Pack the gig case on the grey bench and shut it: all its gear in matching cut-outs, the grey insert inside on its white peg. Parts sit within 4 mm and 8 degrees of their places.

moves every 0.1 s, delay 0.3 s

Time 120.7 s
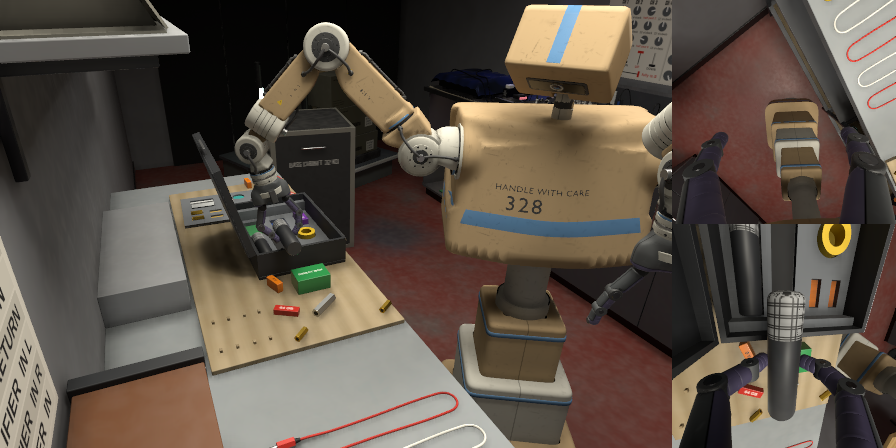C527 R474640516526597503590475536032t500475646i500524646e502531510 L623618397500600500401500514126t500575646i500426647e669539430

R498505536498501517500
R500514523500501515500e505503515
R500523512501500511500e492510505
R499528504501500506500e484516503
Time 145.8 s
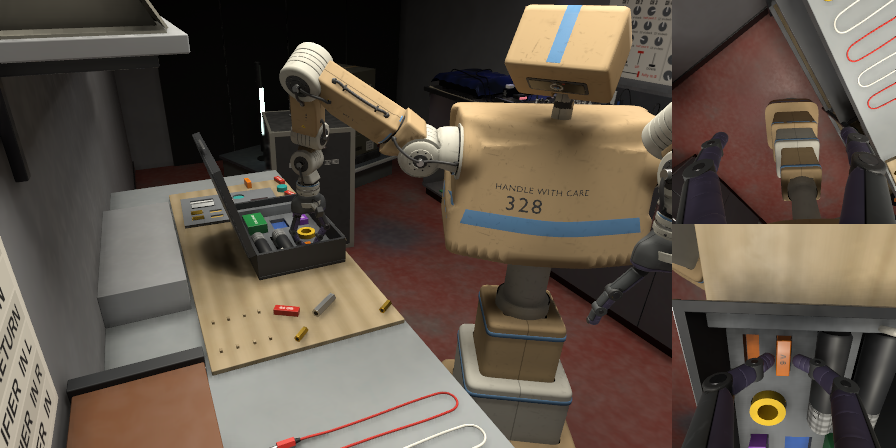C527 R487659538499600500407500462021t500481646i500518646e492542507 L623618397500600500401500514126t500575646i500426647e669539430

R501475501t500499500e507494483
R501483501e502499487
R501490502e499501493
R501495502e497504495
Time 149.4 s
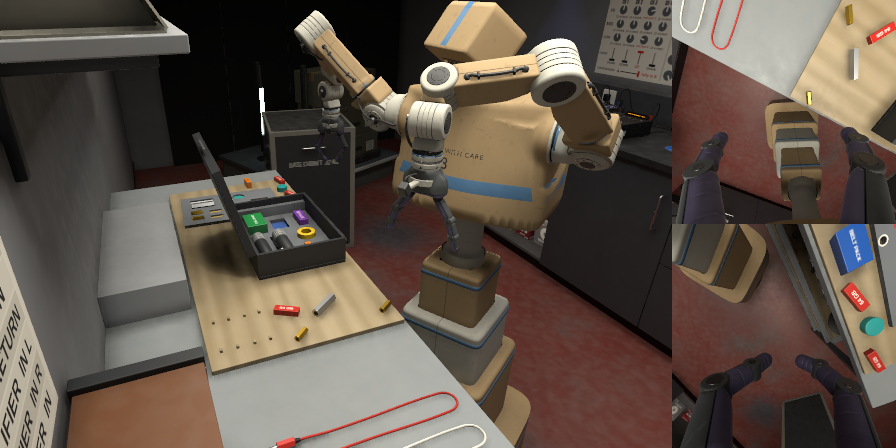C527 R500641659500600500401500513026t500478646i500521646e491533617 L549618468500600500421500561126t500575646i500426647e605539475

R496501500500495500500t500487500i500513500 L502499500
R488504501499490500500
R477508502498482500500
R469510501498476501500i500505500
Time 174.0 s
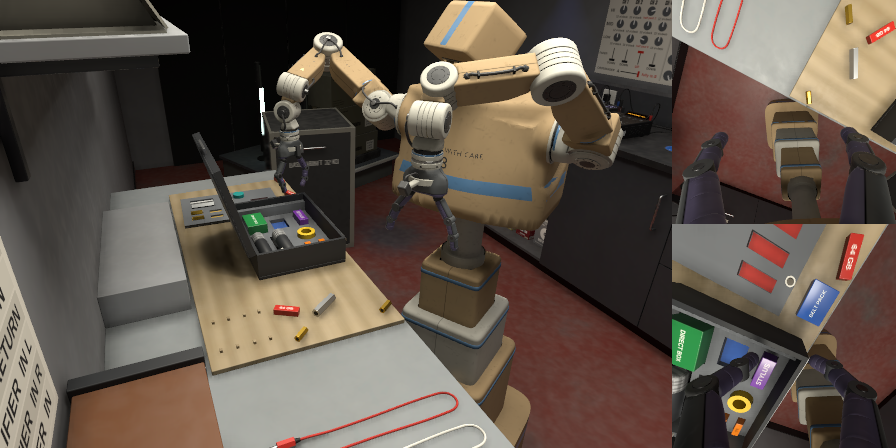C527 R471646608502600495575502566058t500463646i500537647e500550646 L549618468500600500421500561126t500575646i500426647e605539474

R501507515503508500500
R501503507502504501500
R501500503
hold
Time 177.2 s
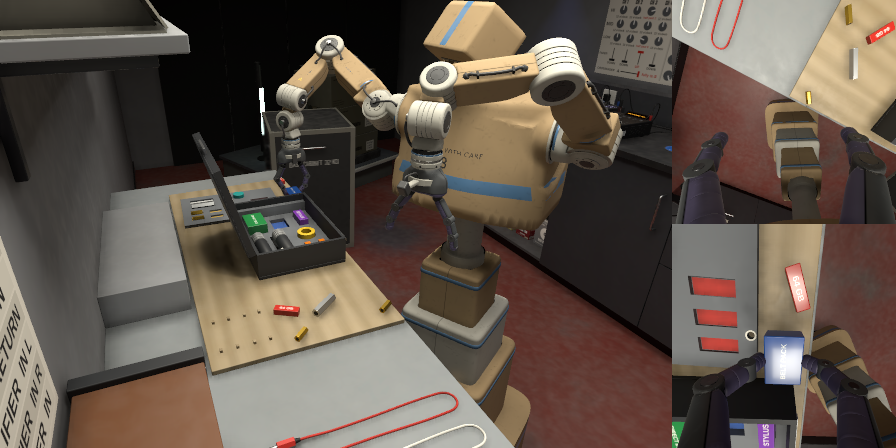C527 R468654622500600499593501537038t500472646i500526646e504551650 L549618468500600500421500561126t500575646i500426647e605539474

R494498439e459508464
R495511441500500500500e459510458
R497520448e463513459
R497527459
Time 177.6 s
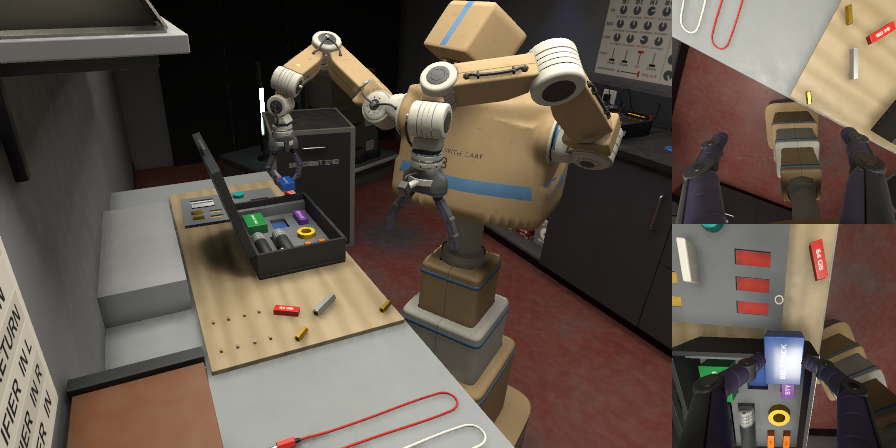C527 R464641604500600500593500538038t500472646i500526646e496549643 L549618468500600500421500561126t500575646i500426647e605539474

R498527474
R500521488
R501512497
R501505500
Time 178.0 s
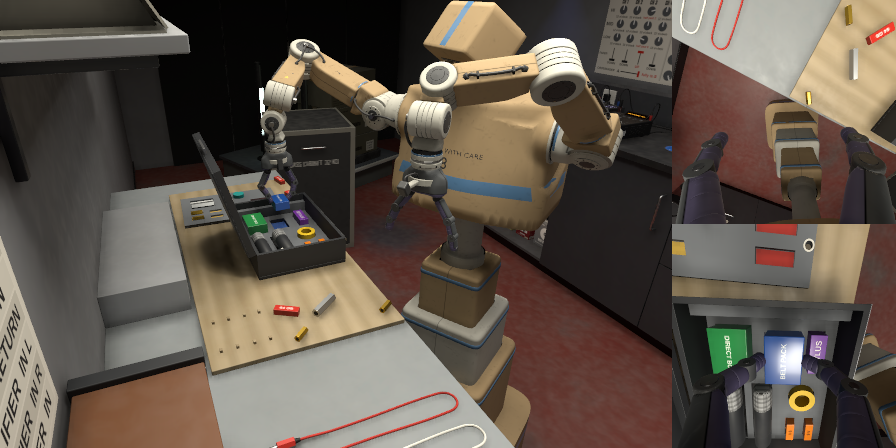C527 R462650581501600501593499538038t500472646i500526646e479554624 L549618468500600500421500561126t500575646i500426647e605539474

hold
R502499500
hold
hold
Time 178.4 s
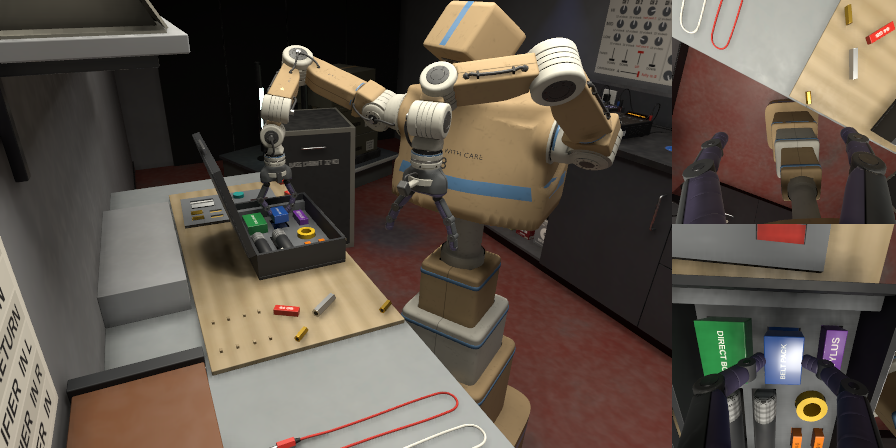C527 R461655579501600500593499538038t500472646i500526646e478556623 L549618468500600500421500561126t500575646i500426647e605539474

hold
R501502501
R502506501499499501500
R502508501
R502507501
R501507501
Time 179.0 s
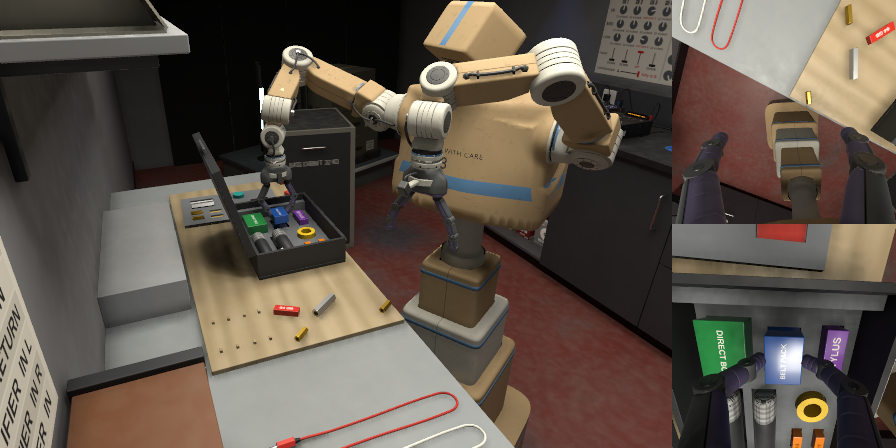C527 R461657579500600500593500538038t500472646i500526646e477558623 L549618468500600500421500561126t500575646i500426647e605539474

R501507500
R501505500
R502502500
hold
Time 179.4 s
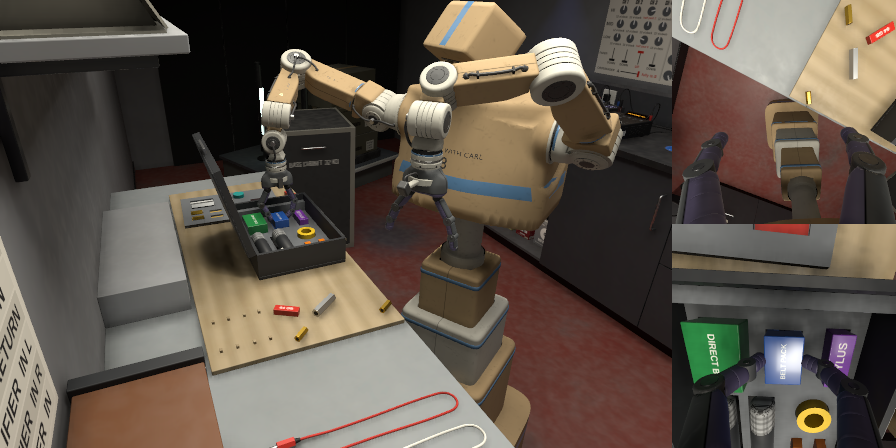C527 R461660579500600499592500539038t500472646i500526646e476560622 L549618468500600500421500561126t500575646i500426647e605539474

hold
hold
Rt500508498i500488497
Rt500501500i500499500
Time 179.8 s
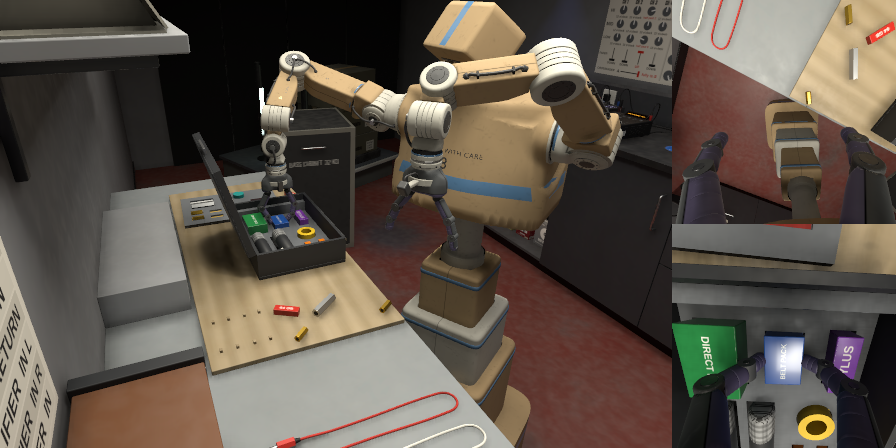C527 R462662579500600499592501539039t500471646i500527646e476560622 L549618468500600500421500561126t500575646i500426647e605539474

Rt500498500i500502500
Rt500496500i500504500
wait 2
Rt500498500
hold
R501494501t500498500
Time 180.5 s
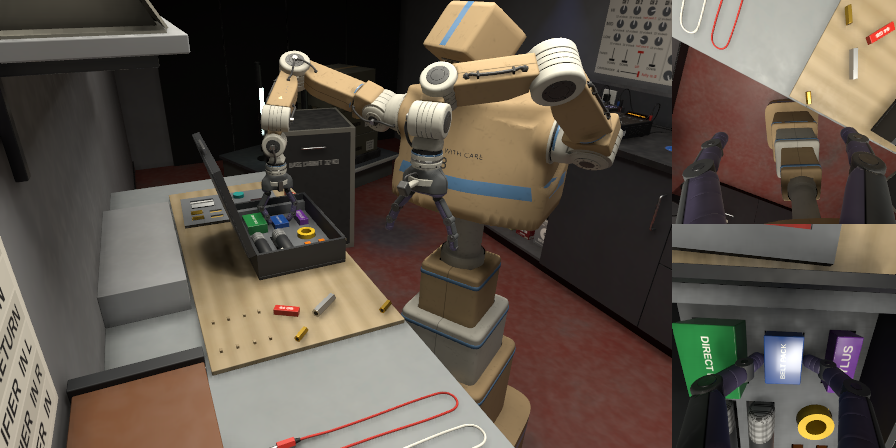C527 R462662579500600499592501539046t500468646i500531646e476560622 L549618468500600500421500561126t500575646i500426647e605539474

R501486501
R502477504501503500500t500499500
R502473511501507500500i500501500
R503471525500514501500e518488524
R503471540500522501500e527485533
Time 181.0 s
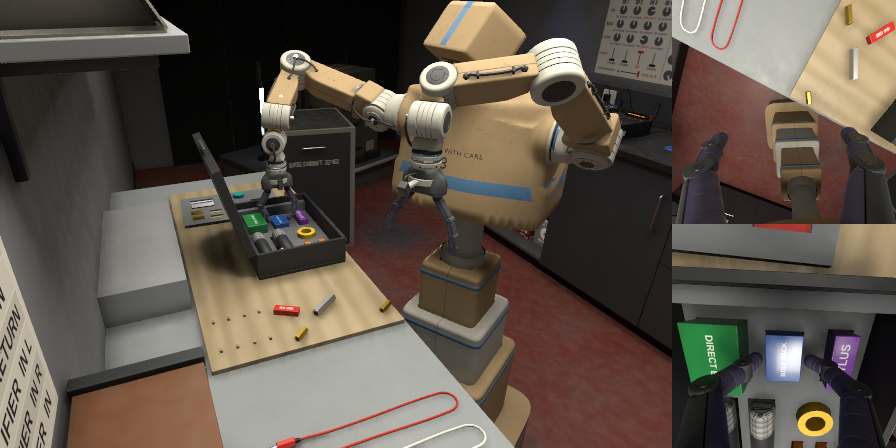C527 R461660579500600499592501539048t500467646i500531646e477559623 L549618468500600500421500561126t500575646i500426647e605539474

R504475552500528500500e534482535
R504484559500532499500i500501500
R504495561501534499500
R504504561501533499500
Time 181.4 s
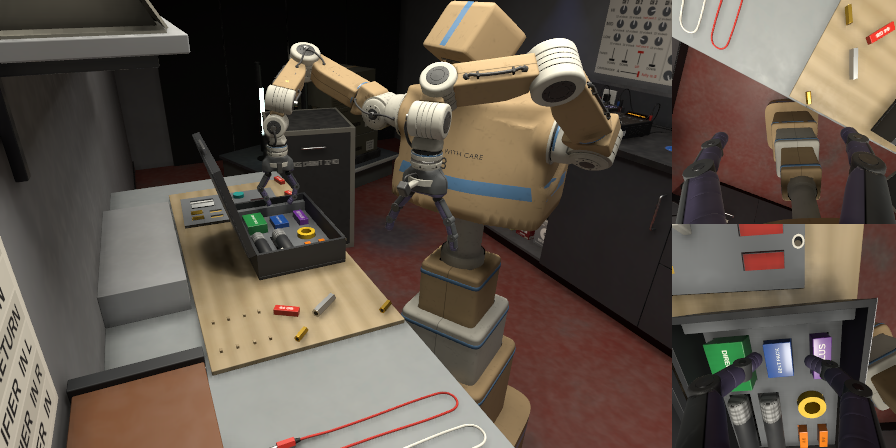C527 R462647591498600499599502515048t500467646i500532646e488552637 L549618468500600500421500561126t500575646i500426647e605539474

R504510560501532499500
R504513559501532499500
R505515556501531500500
R505514550501527500500
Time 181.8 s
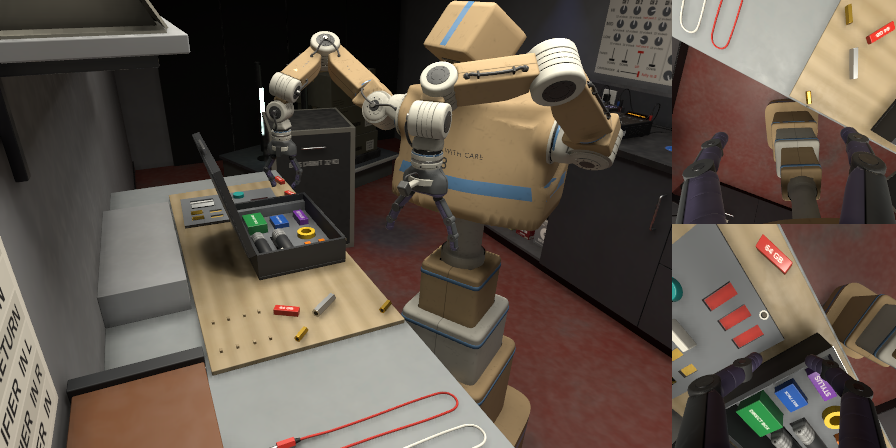C527 R463647616499600499595500468049t500467646i500532646e502548647 L549618468500600500421500561126t500575646i500426647e605539474

R504511539501521500500
R503506526501514501500
R502503515501508501500
R501500506500504500500
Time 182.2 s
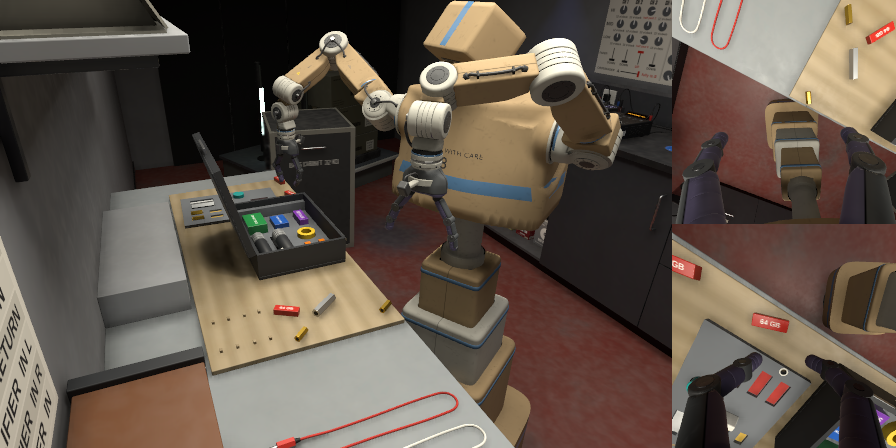C527 R465653638501600499574499432049t500467646i500532646e508550652 L549618468500600500421500561126t500575646i500426647e605539474

R501499502
hold
hold
R502507499t500494500i500507500
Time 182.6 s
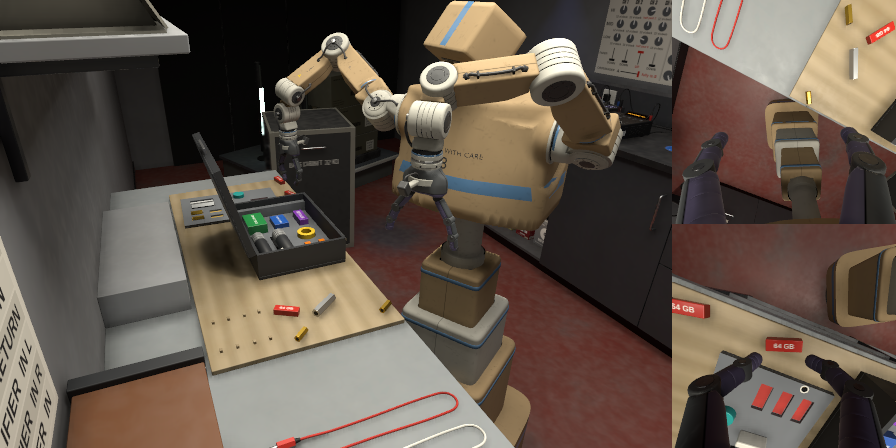C527 R465655644500600500566499425049t500467646i500532646e508551653 L549618468500600500421500561126t500575646i500426647e605539474

R503516499500500501500t500489500i500512500
R502523499
R501524499
R501518500
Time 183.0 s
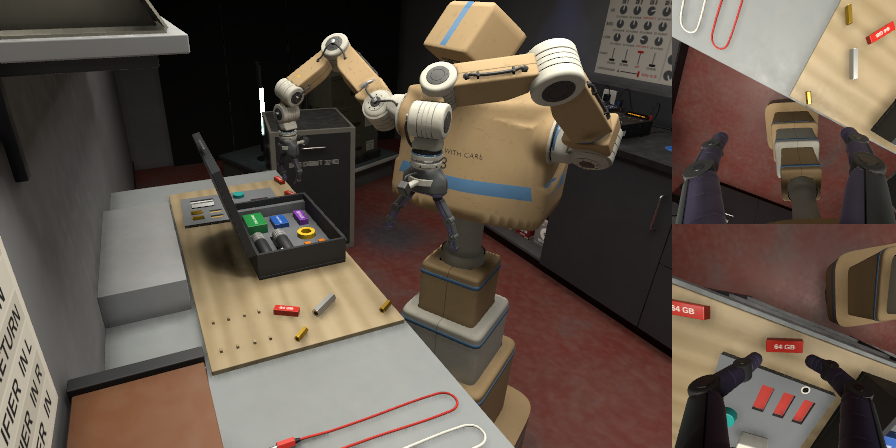C527 R465658643500600500566499425054t500464646i500535646e507553653 L549618468500600500421500561126t500575646i500426647e605539474

R502509500i500501500
R502502500
hold
hold
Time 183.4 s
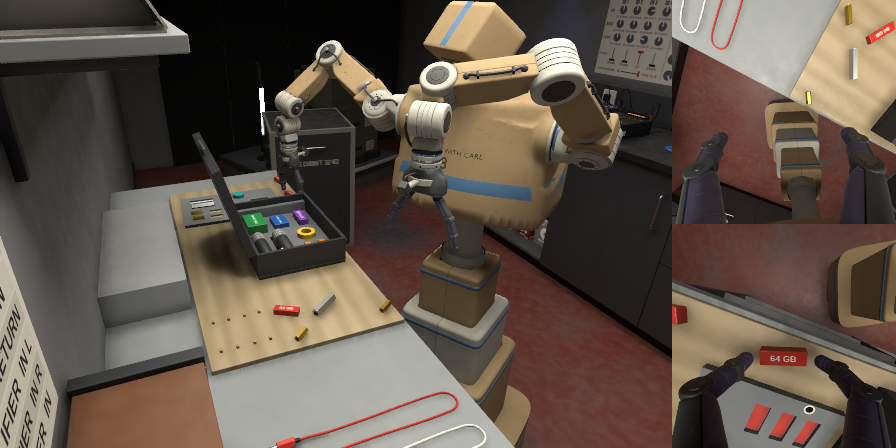C527 R465666643500600500566500425071t500456646i500544646e504557654 L549618468500600500421500561126t500575646i500426647e605539474

Rt500512500i500488500
Rt500504500i500494500
Rt500504500i500496500
Rt500505500i500495500
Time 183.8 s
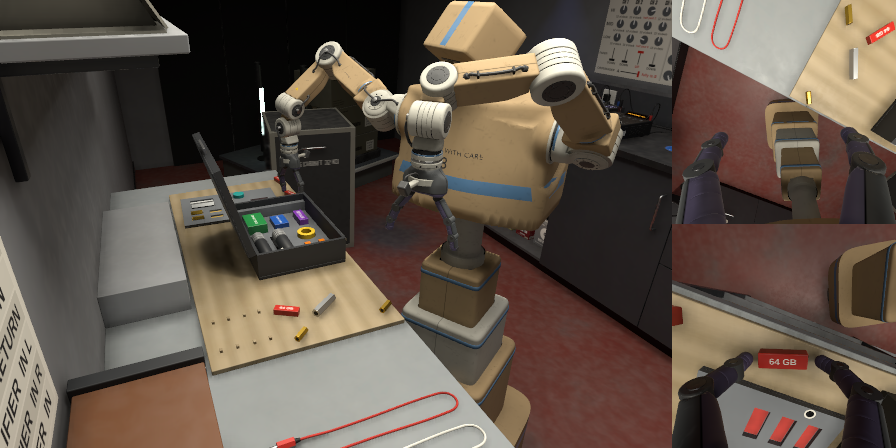C527 R465667643500600500566500425068t500458646i500543646e504557654 L549618468500600500421500561126t500575646i500426647e605539474

Rt500505500
Rt500505500
Ri500493499
Rt500510498i500484497
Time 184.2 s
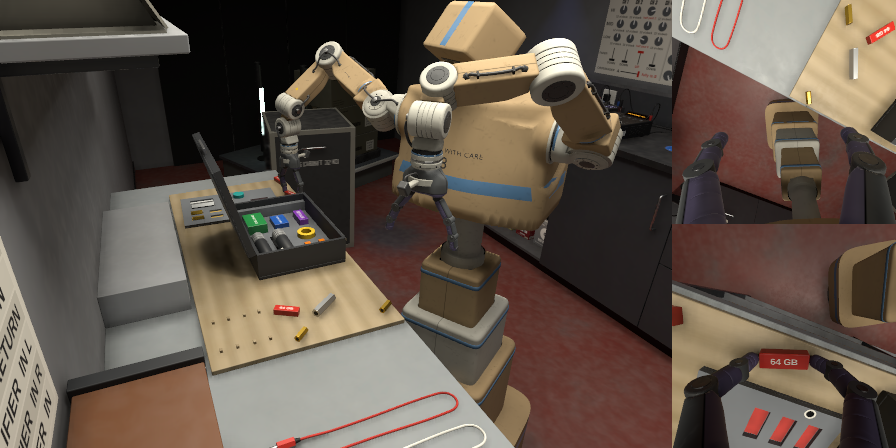C527 R465667643500600500566500425055t500464646i500536647e504557654 L549618468500600500421500561126t500575646i500426647e605539474

Rt500516496i500476494
hold
R501495500t500517496i500476494
R501488500t500516497i500477495
R499484499500496500500t500515497
R494486496500490500500i500478495
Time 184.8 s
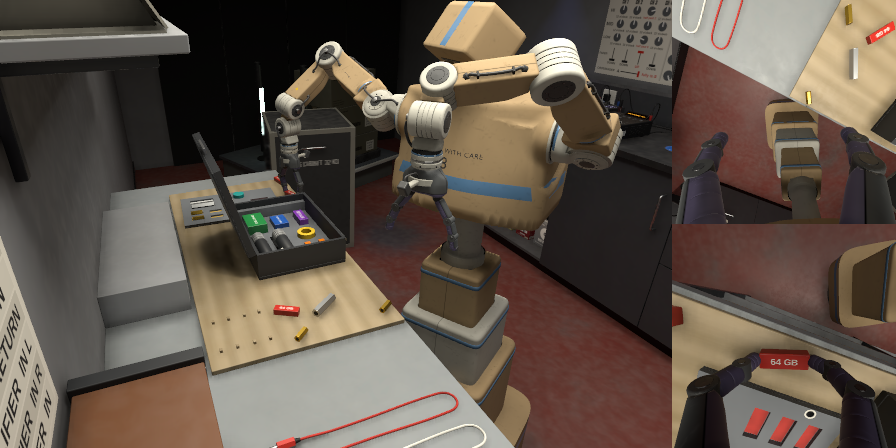C527 R465667643500600500566500425052t500466646i500535646e504557654 L549618468500600500421500561126t500575646i500426647e605539474

R488490495500482500500t500514497
R482491492500475500500i500479495
R478492491500470500500
R477493490500468500500
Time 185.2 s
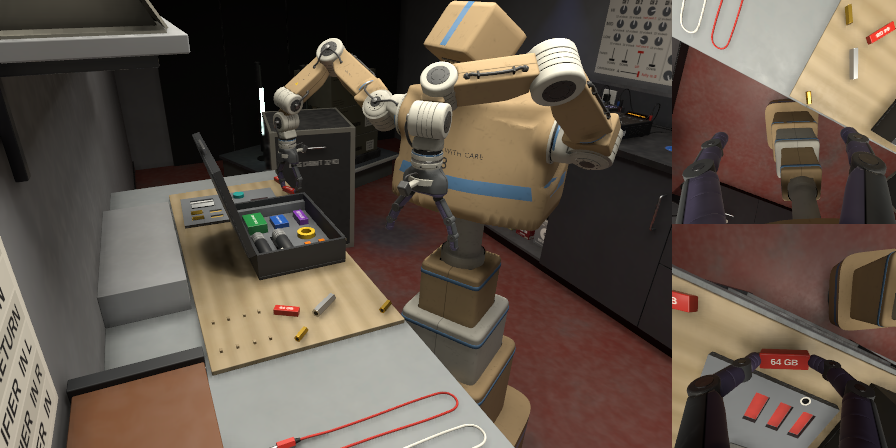C527 R463662642500600500572500431052t500466646i500535646e505555653 L549618468500600500421500561126t500575646i500426647e605539474

R476494490500467500500
R475494489500467501500
R476495490500468501500
R477496490500468501500
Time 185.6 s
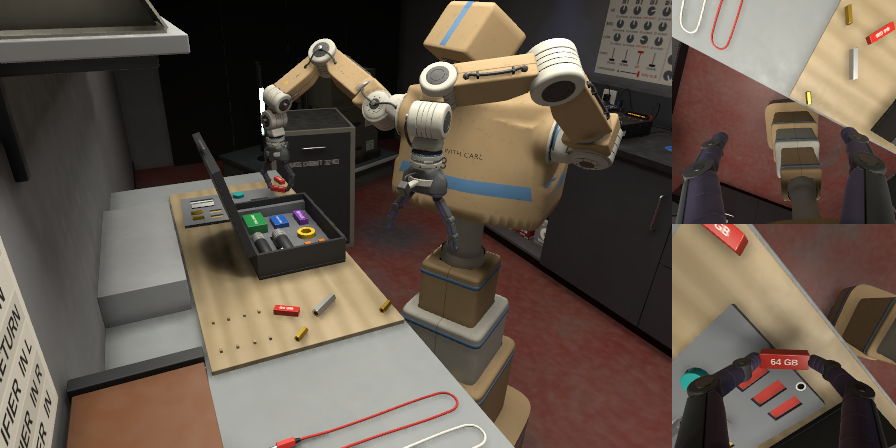C527 R452659638501600500597499474052t500466646i500535646e496555647 L549618468500600500421500561126t500575646i500426647e605539474

R480497491500472501500
R484499493500477501500
R490502495500484500500e489510493
R495505498500491500500e492511497
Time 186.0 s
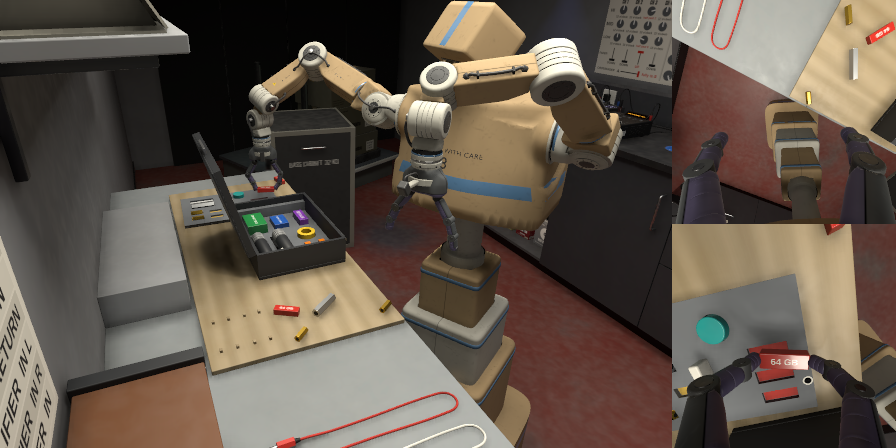C527 R443658634500600500599500514052t500466646i500535646e491556642 L549618468500600500421500561126t500575646i500426647e605539474

R499505500500497501500
R501503501
hold
R502499500
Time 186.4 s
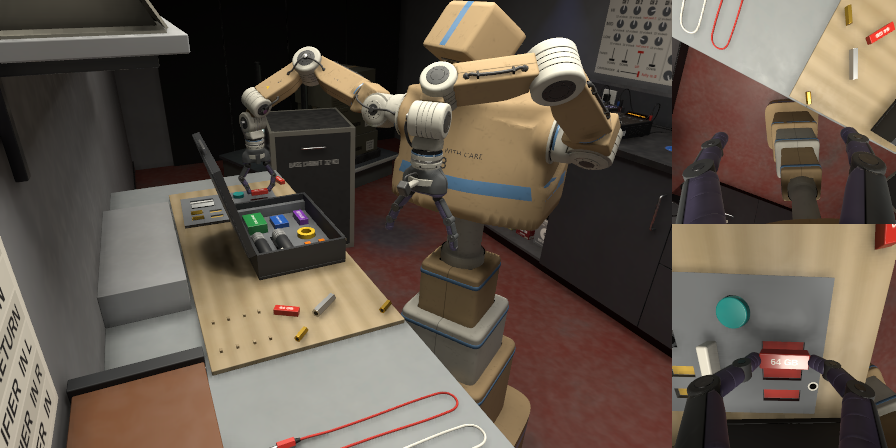C527 R438660633500600500594500534052t500466646i500535646e486560639 L549618468500600500421500561126t500575646i500426647e605539474

hold
hold
R502503500
R502507499
R501509500
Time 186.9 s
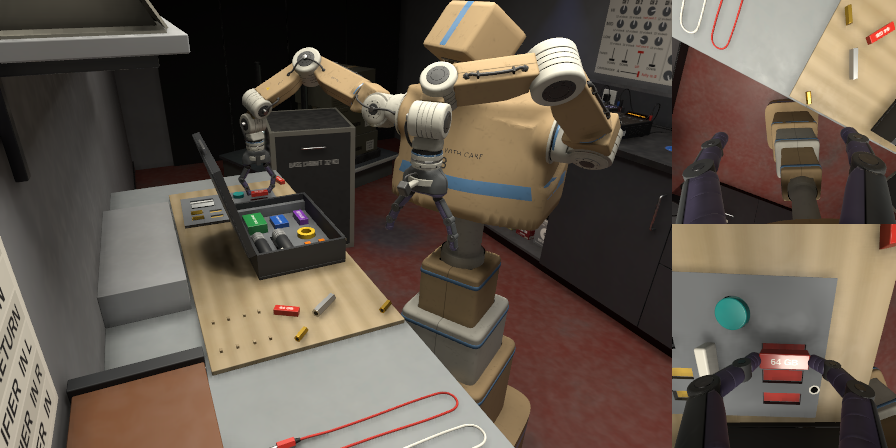C527 R438661633500600500594500533052t500466646i500535646e486560639 L549618468500600500421500561126t500575646i500426647e605539474

R501507501
R502504501
R502501500
hold
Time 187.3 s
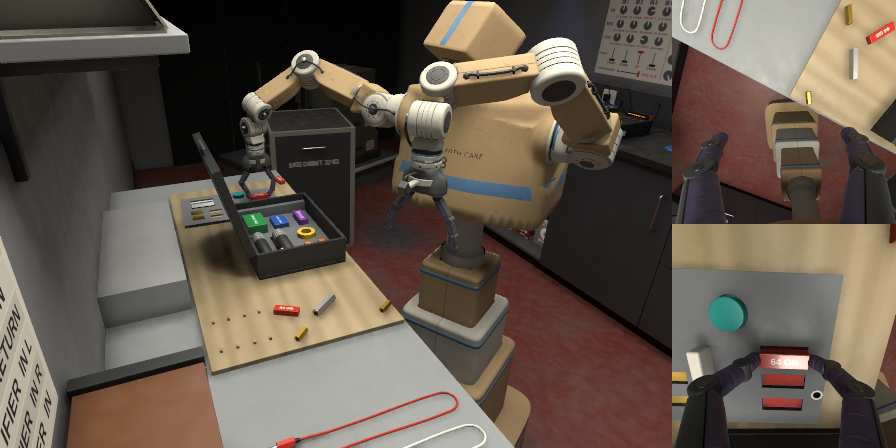C527 R438664633500600500594500533052t500466646i500535646e485562639 L549618468500600500421500561126t500575646i500426647e605539474

hold
R502499500t500510498i500484497
Rt500503499i500495499
Rt500499500i500501500
R502497500t500497500i500503500
R502490500t500496500i500505500
R502483501500501500500t500491500i500509500
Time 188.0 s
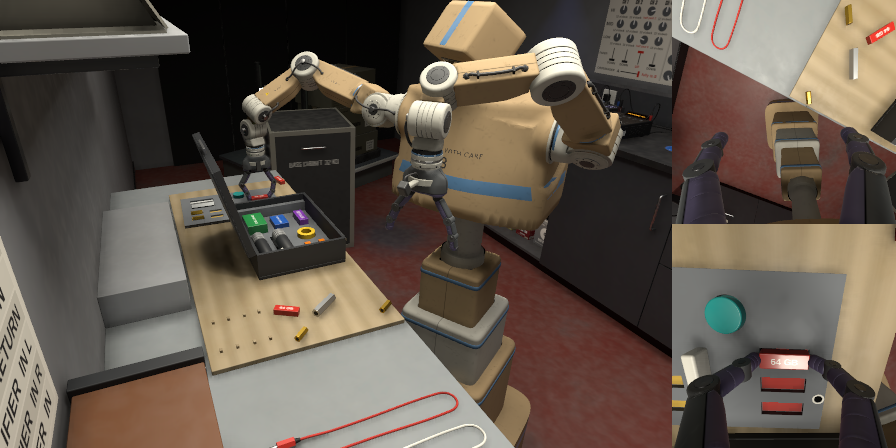C527 R438665633500600500594500533054t500465646i500535646e485563639 L549618468500600500421500561126t500575646i500426647e605539474

R504482507500506500500i500507500
R505485515500513500500t500495500
R508489525500521500500
R510491533500528500500
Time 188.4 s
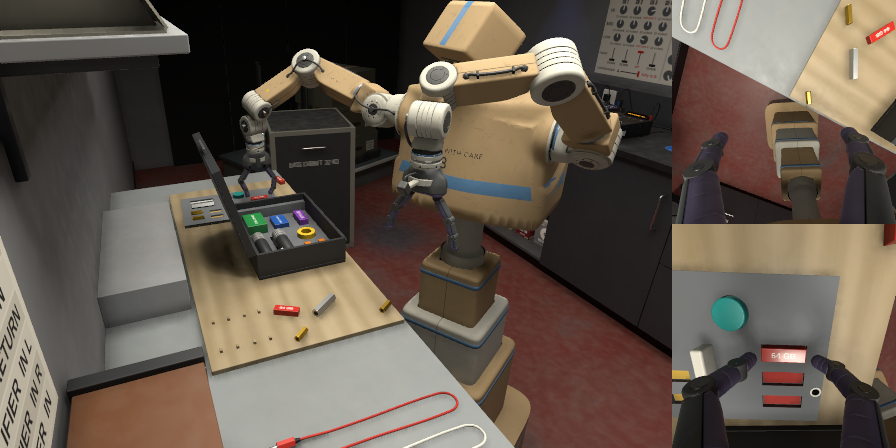C527 R438661633500600500595500532067t500458646i500541646e486561639 L549618468500600500421500561126t500575646i500426647e605539474

R512493538500533500500
R512494541500534500500
R513495542500534500500
R513496542500534500500
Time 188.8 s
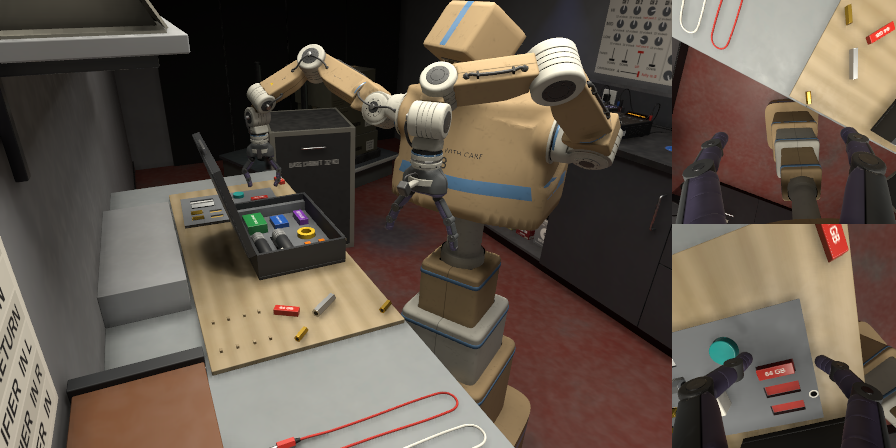C527 R442657646500600500600500493072t500455646i500544646e491558644 L549618468500600500421500561126t500575646i500426647e605539474

R513496542500534500500
R513496542501535500500
R512496538501531500500
R510497533501526500500
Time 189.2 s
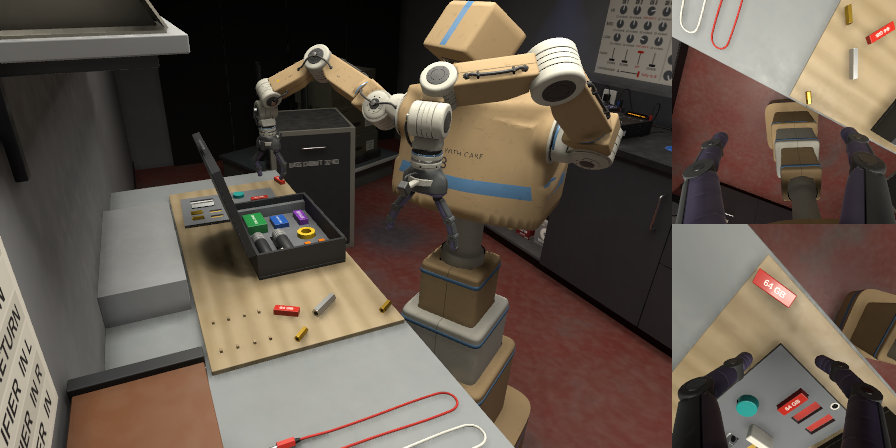C527 R446656661500600499588500452072t500455646i500544646e495558648 L549618468500600500421500561126t500575646i500426647e605539474

R507497522500518500500
R505498513500510500500
R504498507501505500500
R502498503501502500500
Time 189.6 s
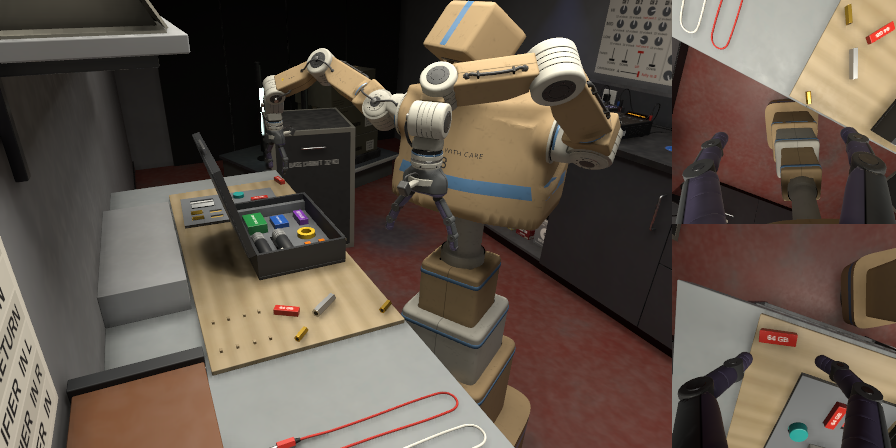C527 R450655677500600499558500419072t500455646i500544646e497562651 L549618468500600500421500561126t500575646i500426647e605539474

hold
hold
hold
R502507499
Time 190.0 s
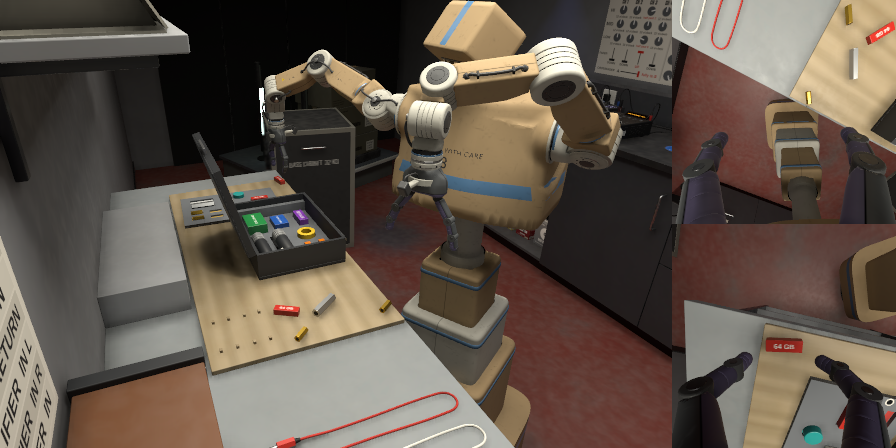C527 R451655679500600500554500416072t500455646i500544646e497563651 L549618468500600500421500561126t500575646i500426647e605539474

R502516499
R502523499
R501523500
R501517500
R502508500
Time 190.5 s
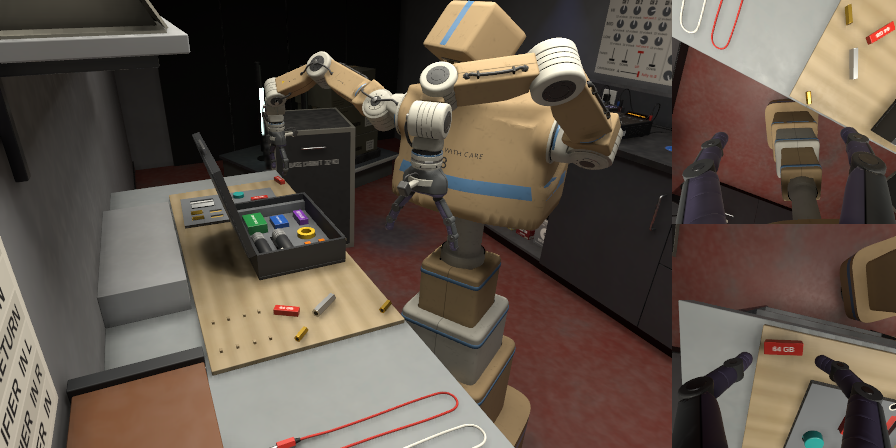C527 R451659679500600500554500416072t500455646i500544646e497565652 L549618468500600500421500561126t500575646i500426647e605539474

R502502499
R502500500
hold
hold
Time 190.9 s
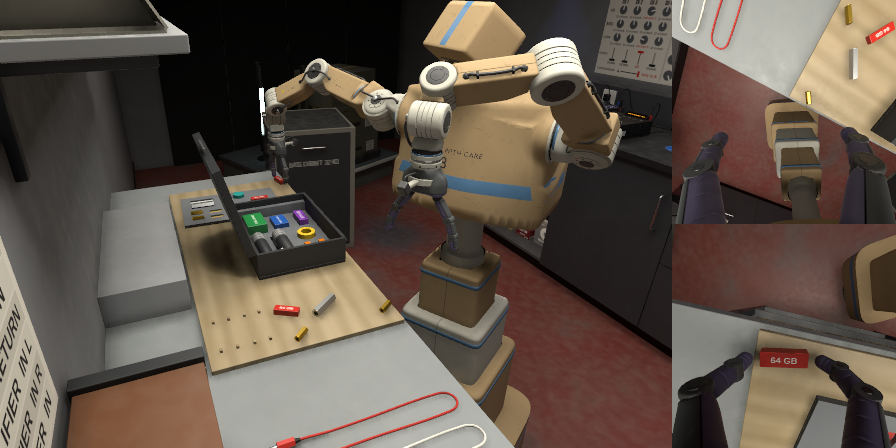C527 R451667679500600500554500416072t500455646i500544646e495570652 L549618468500600500421500561126t500575646i500426647e605539474

Rt500506500i500494500
Rt500502500i500497500
Rt500507500i500490500
Rt500505500i500495500
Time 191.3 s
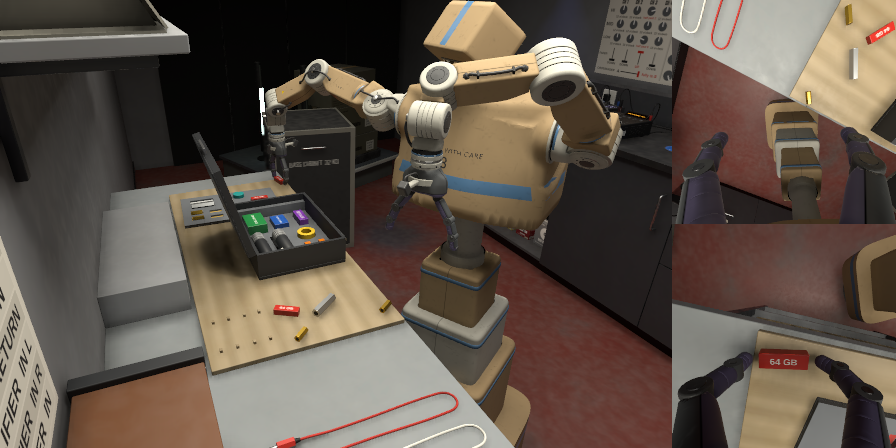C527 R451667679500600500554500416072t500455646i500544646e495570652 L549618468500600500421500561126t500575646i500426647e605539474

Ri500495500
Rt500505500i500495500
Rt500501500i500499500
Rt500506499i500490499
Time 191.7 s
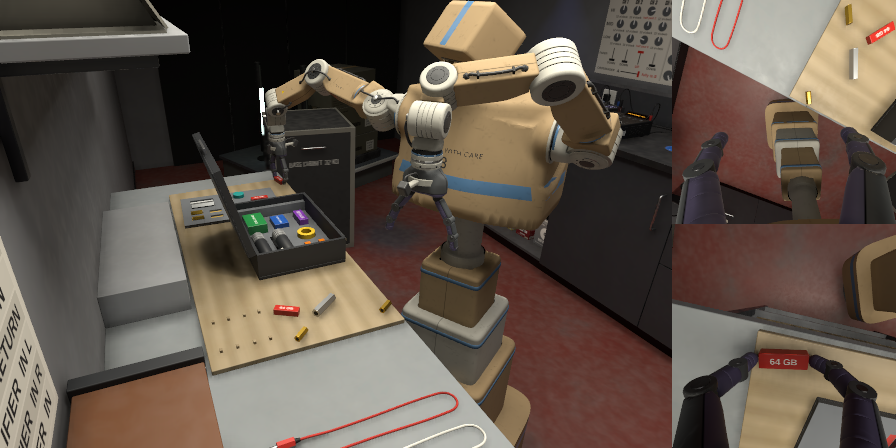C527 R451667679500600500554500416056t500463646i500536646e495570652 L549618468500600500421500561126t500575646i500426647e605539474

Rt500512498i500482496
Rt500516497i500476494
R502497499
R501490499t500517496i500476494
R501483498499499500500i500477495
R500482489499492500500t500515497i500478495
R499485478500484500500i500479495
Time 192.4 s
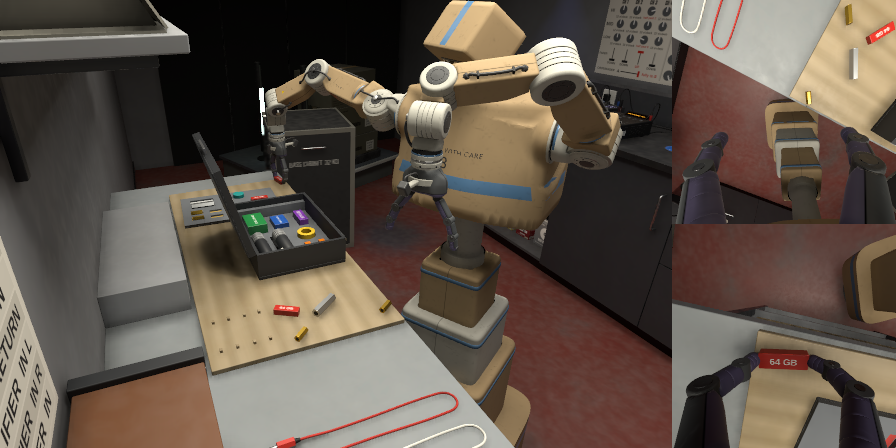C527 R451667679500600500554500416052t500465646i500534646e495570652 L549618468500600500421500561126t500575646i500426647e605539474

R496489464500475500500t500514497e501488496
R494490455500469500500
R494492450500466500500i500479495
R494493447499464499500
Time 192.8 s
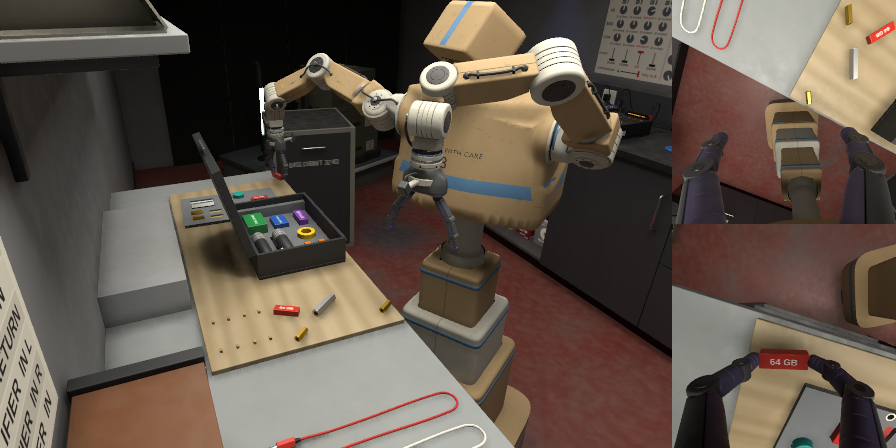C527 R450660673500600500567500425052t500465646i500534646e497563651 L549618468500600500421500561126t500575646i500426647e605539474

R494495447499464499500
R493496447499464500500
R494496447499465501500
R495497450499466500500
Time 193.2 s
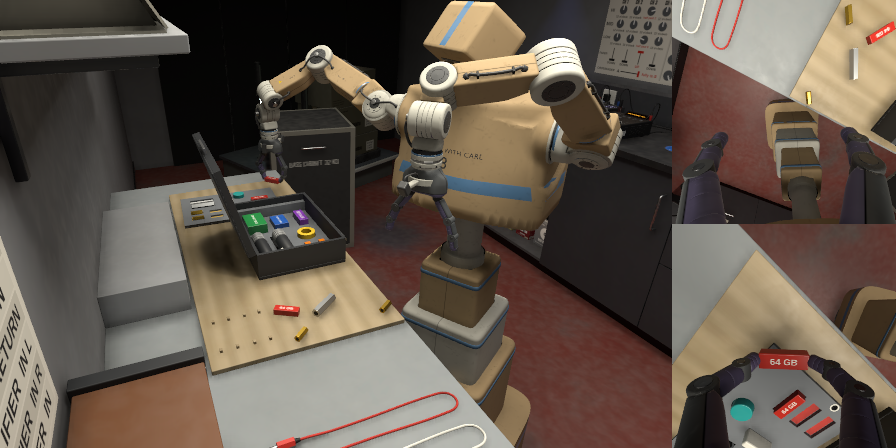C527 R447658654500600500592500461052t500465646i500534646e496559648 L549618468500600500421500561126t500575646i500426647e605539474

R495499457500470500500
R496502466500477500500
R499505481499487501500
R501508492499494501500
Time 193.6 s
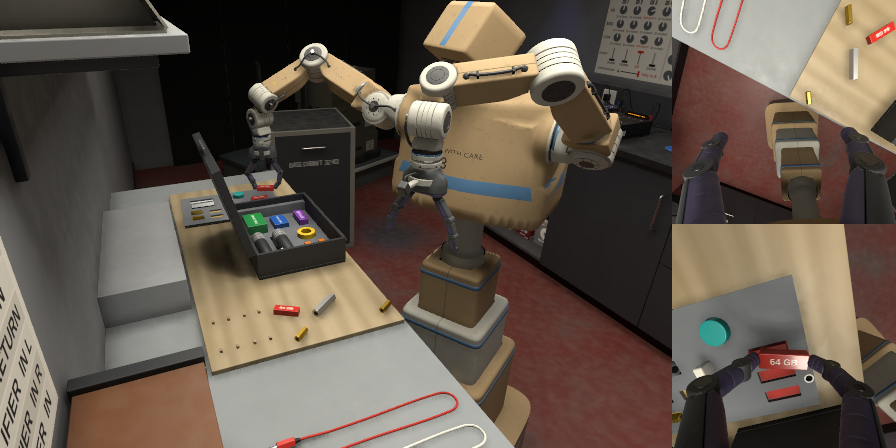C527 R443657632500600500599500511052t500465646i500534646e490557643 L549618468500600500421500561126t500575646i500426647e605539474

R501506498
R501502500
hold
hold
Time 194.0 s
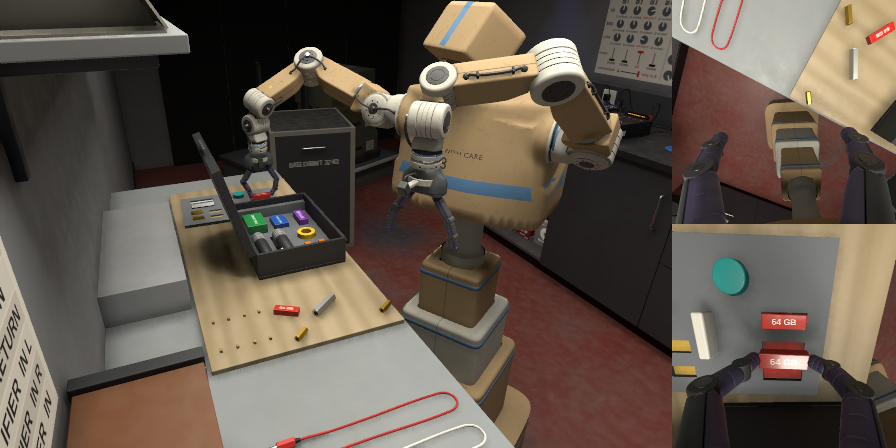C527 R442660623500600500594500534052t500465646i500534646e486560640 L549618468500600500421500561126t500575646i500426647e605539474

R502503501
R502508502499500500500
R502509501
R502507500
